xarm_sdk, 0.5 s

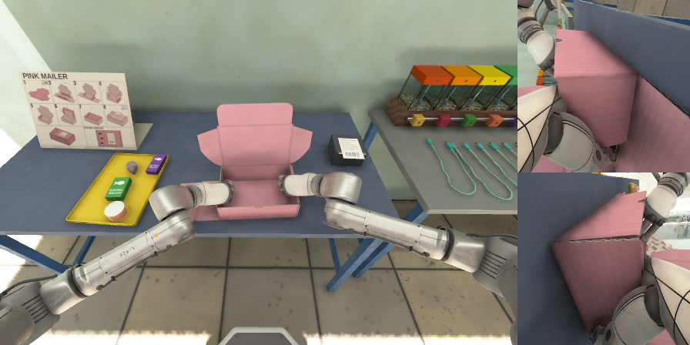R 615 -113 25, 72 1 -69, -3 100 -1, 10, tips 16 35 134, 24 61 134, 6 62 134, -11 61 132. L 593 127 24, 77 3 -64, -3 100 1, 0, tips 17 -43 134, 23 -56 135, 6 -56 135, -12 -56 131. Base. Head 0 48. Camera 131 0 629, 67 0 -74, 0 -100 0
right.set_servo_cartesian([615.3, -112.5, 25.1, -179.5, 46.1, -178.1])
right.set_gripper_position(82)
right.move_thumb(16.1, 35.2, 133.7)
right.move_index(24.1, 61.3, 133.7)
right.move_middle(6.0, 61.6, 134.0)
right.move_ring(-11.2, 61.2, 131.5)
left.set_servo_cartesian([593.5, 127.4, 24.0, 179.0, 50.5, -178.9])
left.set_gripper_position(0)
left.move_thumb(17.3, -42.9, 133.9)
left.move_index(23.0, -56.0, 134.8)
left.move_middle(6.0, -56.2, 135.3)
left.move_ring(-11.7, -55.9, 130.7)
base.move(0.0, 0.0, 0.0)
head.move(0.0, 47.9)

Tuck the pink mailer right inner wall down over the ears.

right.set_servo_cartesian([608.2, -115.3, 55.3, -180.5, 31.7, -177.2])
right.set_gripper_position(359)
right.move_thumb(13.3, 19.5, 133.7)
right.move_index(25.3, 83.4, 134.9)
right.move_middle(6.0, 81.7, 135.0)
right.move_ring(-11.2, 82.6, 131.5)
left.set_servo_cartesian([594.9, 129.4, 17.5, 179.7, 52.3, -179.0])
left.move_thumb(17.3, -42.0, 133.8)
left.move_index(22.3, -56.4, 135.0)
left.move_middle(6.1, -57.0, 135.3)
left.move_ring(-11.7, -56.4, 130.4)
base.move(0.1, -0.1, 0.0)
head.move(0.2, 47.9)
